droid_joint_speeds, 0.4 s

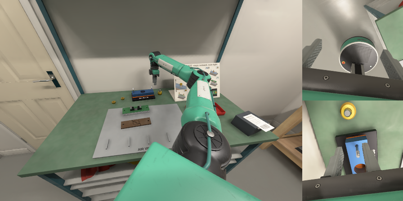R joints 98 82 -87 66 -93 100 -61, 495 -765 127, 0 0 -100, -70 71 0, 35. L joints 127 27 -113 69 122 -98 37, 670 208 326, 0 0 -100, 0 -100 0, 110. Torso joints 562. Base. Head -58 36. Camera 101 -77 509, 43 -69 -59, -85 -53 0

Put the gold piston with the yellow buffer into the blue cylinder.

[-0.14, 0.15, -0.03, -0.08, 0.03, -0.16, -0.22, 0.68, 0.00, 0.00, 0.00, 0.00, 0.00, 0.00, 0.00, 0.00, 0.000, 0.000, 0.000, 0.000, 0.00, 0.00]
